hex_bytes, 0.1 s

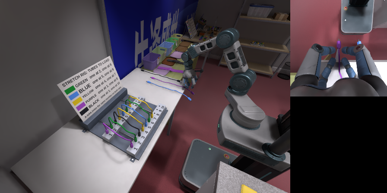R 394 674 918, 27 95 -15, -93 22 -29, 33, tips 0 -26 157, 26 0 157, 0 26 157, -26 0 157. Base. Camera 1515, 1 66 75, 100 -1 0

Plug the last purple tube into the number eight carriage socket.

8047FE87D7D27D6804CAD800800800800800800800800800800800800800800800
